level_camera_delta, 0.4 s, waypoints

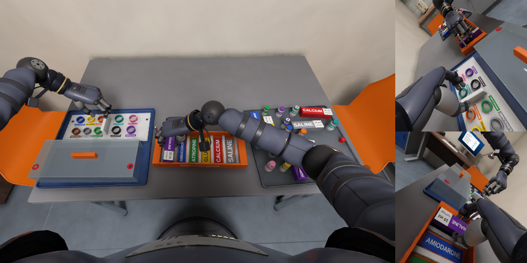R -102 591 320, -23 97 0, -97 -23 2, 29, tips 15 24 124, 24 68 125, 6 68 125, -10 43 56, -22 41 51. L -374 553 426, 0 100 0, -100 0 -4, 34, tips 15 -23 124, 24 -71 125, 7 -71 125, -10 -40 66, -21 -39 59. Base. Head -1 58. Camera 1375, 0 85 53, 100 0 0

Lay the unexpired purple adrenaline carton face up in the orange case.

R502512500500499500486t501510498i499495499m500494498r500500500l501499500 L500500500500500500499t500500500i500500500m500500500r501500500l500500501 B500500500 E500500
